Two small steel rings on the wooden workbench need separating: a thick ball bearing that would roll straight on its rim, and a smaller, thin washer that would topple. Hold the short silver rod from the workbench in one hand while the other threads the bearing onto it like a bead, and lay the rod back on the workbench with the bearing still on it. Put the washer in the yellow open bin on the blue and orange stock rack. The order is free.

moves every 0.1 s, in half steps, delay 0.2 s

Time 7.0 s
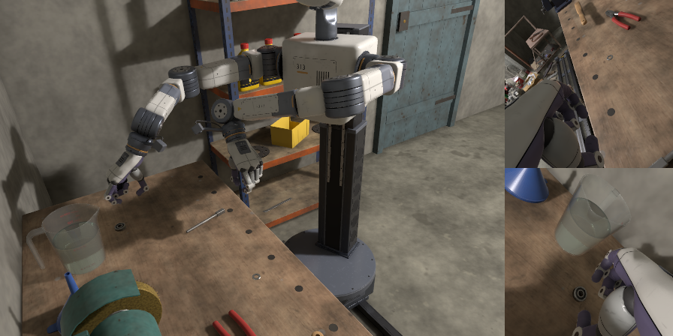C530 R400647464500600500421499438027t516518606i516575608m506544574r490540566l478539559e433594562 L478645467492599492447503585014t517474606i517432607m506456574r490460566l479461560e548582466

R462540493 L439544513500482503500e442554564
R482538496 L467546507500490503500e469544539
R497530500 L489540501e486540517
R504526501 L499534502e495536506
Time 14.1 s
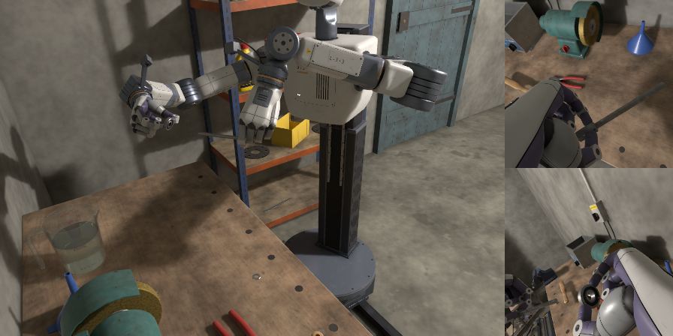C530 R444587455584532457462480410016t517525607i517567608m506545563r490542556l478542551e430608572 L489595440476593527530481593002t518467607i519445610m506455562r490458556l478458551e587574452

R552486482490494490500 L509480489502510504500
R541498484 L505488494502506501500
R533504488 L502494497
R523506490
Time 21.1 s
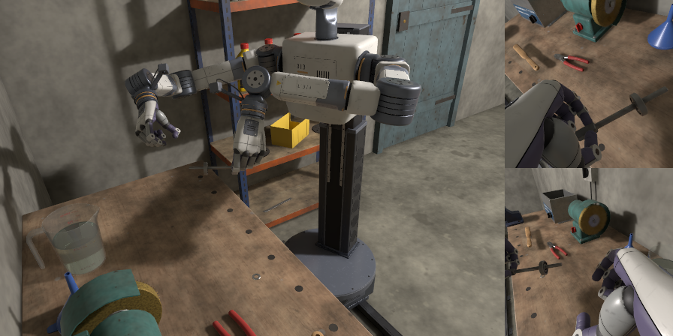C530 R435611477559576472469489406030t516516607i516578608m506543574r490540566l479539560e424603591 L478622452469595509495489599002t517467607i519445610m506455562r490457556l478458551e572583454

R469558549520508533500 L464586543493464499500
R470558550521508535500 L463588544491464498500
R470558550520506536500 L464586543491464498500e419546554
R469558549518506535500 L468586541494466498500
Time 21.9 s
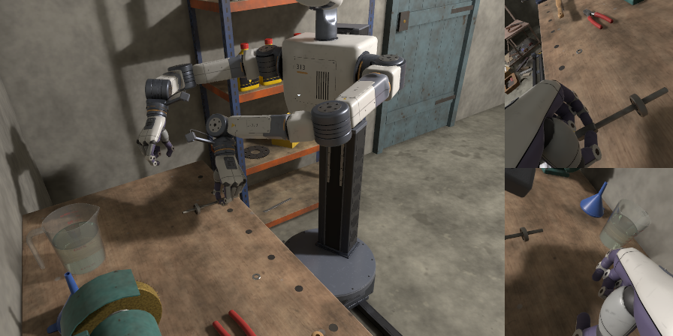C530 R420636499513599493462498408030t516516607i516578608m506543574r490540566l479539560e423601607 L464658469473595485449499586002t517467607i519445610m506455562r490457556l478458551e541602472

R490518515505502509500 L501524498e501528506
R495510506502500504500 L500518500
L499512502
L500510500
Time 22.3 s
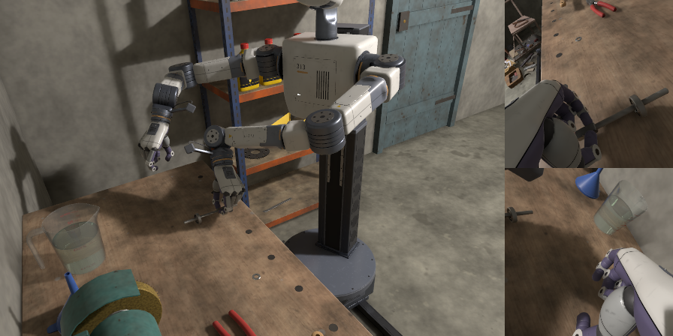C530 R417643504501600500460500409030t516516607i516578608m506543574r490540566l479539560e423601609 L463666470474595483446500584002t517467607i519445610m506455562r490457556l478458551e539609475

hold
hold
L500500500
hold
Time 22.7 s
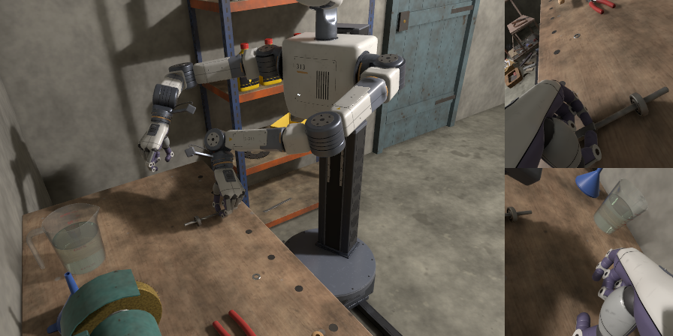C530 R416643504500600500460500408030t516516607i516578608m506543574r490540566l479539560e423601610 L463668470474595483446500584002t517467607i519445610m506455562r490457556l478458551e539611476

hold
Lt500491495i502512492
Lt499500500i500501500
Lt500503500i499498500
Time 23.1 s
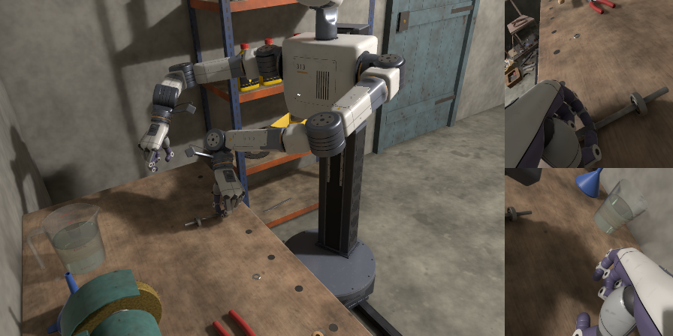C530 R416643504500600500460500408030t516516607i516578608m506543574r490540566l479539560e423601609 L463668470474595483446500584002t517467607i519445610m506455562r490457556l478458551e539611476

Lt501506502i498496500
Lt500510499i498487498m500501503r500501502l500501501
Lt500510499i498485498m500501507r500500504l501502505
Lt500503498i499490498m500502507r500501504l500501503
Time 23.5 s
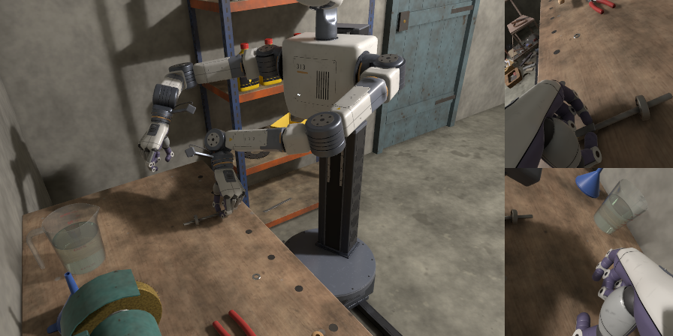C530 R416643504500600500460500408030t516516607i516578608m506543574r490540566l479539560e423601609 L463668470474595483446500584006t517470608i519443610m506455562r490457556l478458551e539611476

Li499497499m500500506r500503504l501502503
L500494500i500501500m500500505r500502504l501502503
L500482500r500501505
L500464500r500499503
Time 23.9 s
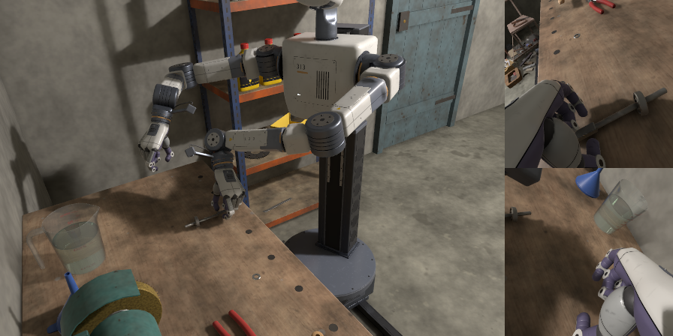C530 R416643504500600500460500408030t516516607i516578608m506543574r490540566l479539560e423601609 L463668470473595483446500584018t517477606i517429608m506457570r490459561l478460555e539611476

L501450498r500500502l500500502
L506438489504500495500m500500501
L514430470506502489500r500500501e510452480
L522430446511506483500l500499501
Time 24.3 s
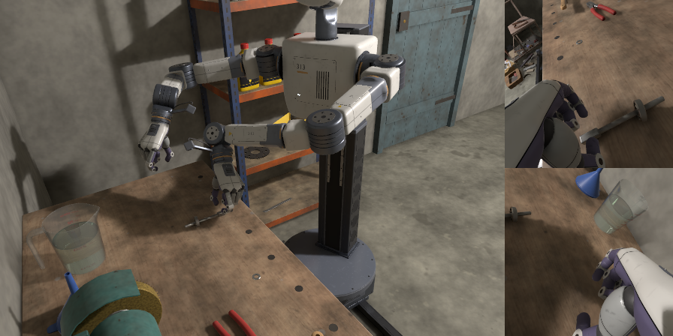C530 R416643504500600500460500408030t516516607i516578608m506543574r490540566l479539560e423601609 L463662470473595483446500584017t517476606i517431608m506457574r490460565l479462558e540608475

L530442430514510476500e521438473
L534456422517510472500e523440477
L529464431514508476500e513454487
L524472447512506481500
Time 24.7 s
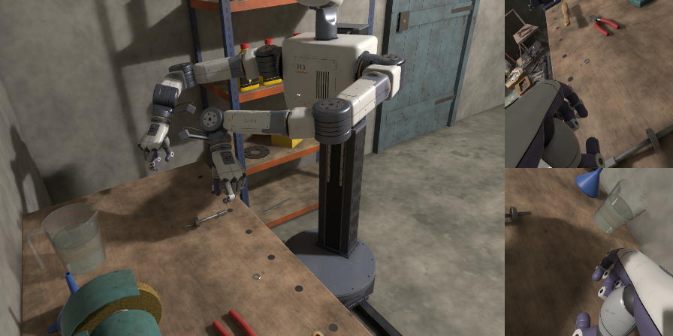C530 R416643504500600500460500408030t516516607i516578608m506543574r490540566l479539560e423601609 L468649460484598490449501586017t517476606i517431608m506457574r490460566l478461559e543597470

L518478461508504486500
L513488474505502491500
hold
L500500497
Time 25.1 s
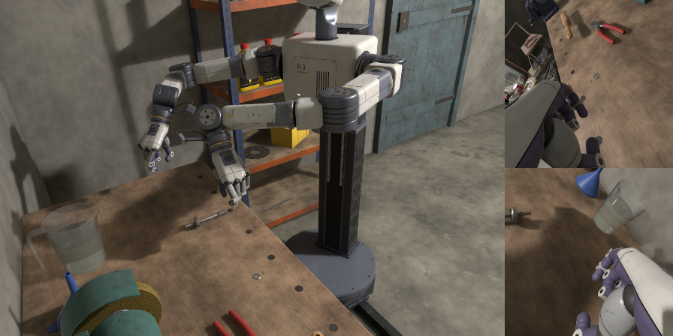C530 R416643504500600500460500408030t516516607i516578608m506543574r490540566l479539560e423601609 L473642449498600500454500589017t517476606i517431608m506457574r490460566l478461560e545590467

hold
hold
hold
B500501501
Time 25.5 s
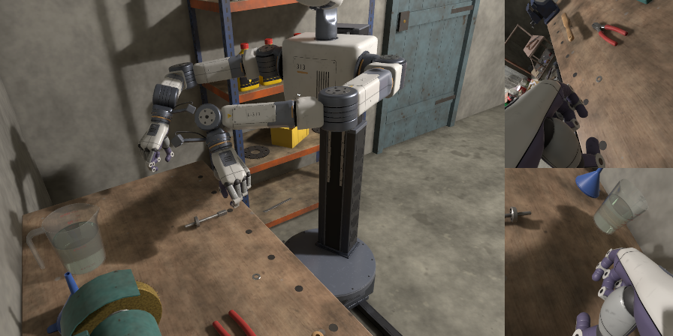C530 R416643504500600500460500408030t516516607i516578608m506543574r490540566l479539560e423601609 L474642447500600500454500589017t517476606i517431608m506457574r490460566l478461560e545590468

B503506508
B508516523
B513529540
B518540554
B524546564
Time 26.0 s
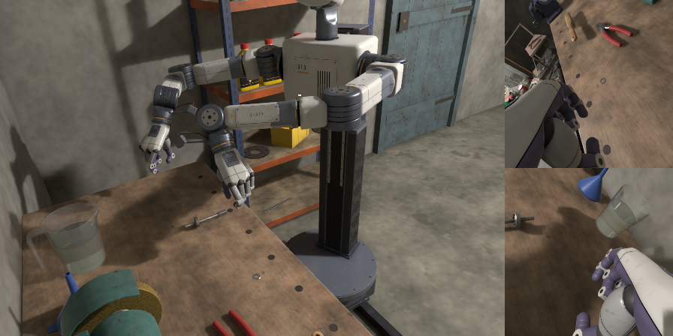C530 R419643499501600499462499407030t516516607i516578608m506543574r490540566l479539560e424601603 L478641444500600499451501587017t517476606i517431608m506457574r490460566l478461560e549590464

R505498497 B529550571
B531549572
B532545568
B530538561
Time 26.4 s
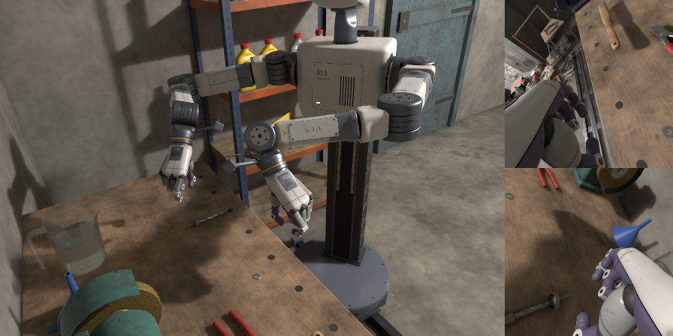C530 R447643455500600500479500402030t516516607i516578608m506543574r490540566l479539560e432601560 L515642411500600500437500577017t517476606i517431608m506457574r490460566l478461560e580590446

B526530551
B519521537
B511511519
hold
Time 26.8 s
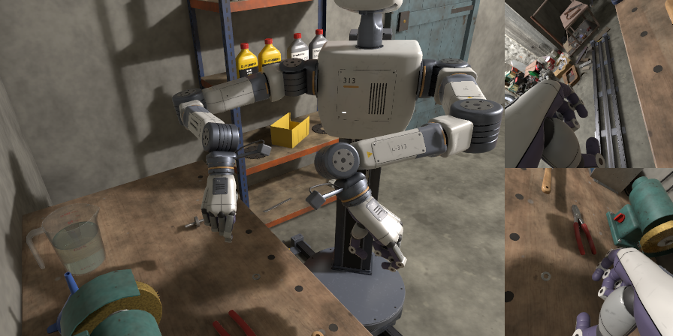C530 R479643416500600500497500400030t516516607i516578608m506543574r490540566l479539560e445601516 L553642385499600500424499565017t517476606i517431608m506457574r490460566l478461560e611590431

hold
hold
hold
hold
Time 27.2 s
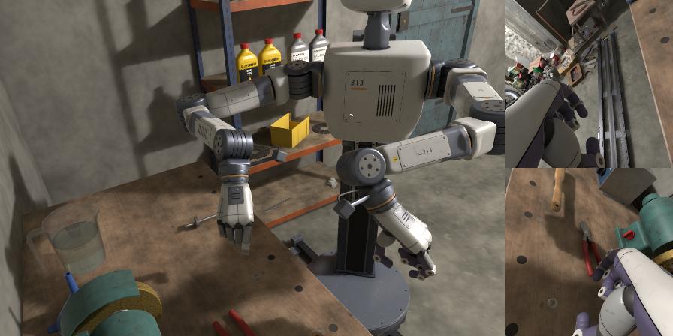C530 R484643409500600500500500400030t516516607i516578608m506543574r490540566l479539560e448601508 L560642381500600500422500562017t517476606i517431608m506457574r490460566l478461560e617590428

hold
hold
hold
hold
